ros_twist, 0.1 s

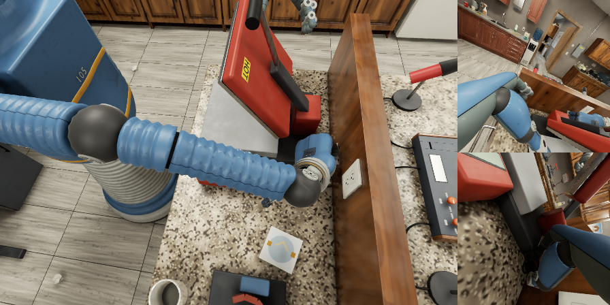R 988 -177 34, 58 10 -81, -14 99 2, 21, tips 26 45 198, 27 114 200, 11 70 119, -19 65 107. L 808 230 255, 13 -83 -54, -96 -24 13, 154, tips 26 17 196, 37 -167 199, 7 -168 200, -22 -169 194. Camera 777 -536 781, -13 45 -88, 99 15 -7

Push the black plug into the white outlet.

right_twist: {linear: {x: 0.000, y: 0.001, z: 0.000}, angular: {x: 0.00, y: 0.00, z: 0.00}}
right_gripper: {position: 0.019}
right_thumb: {thumb_x: -0.002, thumb_y: 0.015, thumb_z: 0.000}
right_index: {index_x: 0.000, index_y: 0.000, index_z: 0.000}
right_middle: {middle_x: 0.000, middle_y: 0.000, middle_z: 0.000}
right_ring: {ring_x: 0.000, ring_y: 0.000, ring_z: 0.000}
left_twist: {linear: {x: 0.000, y: 0.001, z: 0.000}, angular: {x: 0.00, y: 0.00, z: 0.00}}
left_gripper: {position: 0.154}
left_thumb: {thumb_x: 0.000, thumb_y: 0.000, thumb_z: 0.000}
left_index: {index_x: 0.000, index_y: 0.000, index_z: 0.000}
left_middle: {middle_x: 0.000, middle_y: 0.000, middle_z: 0.000}
left_ring: {ring_x: 0.000, ring_y: 0.000, ring_z: 0.000}
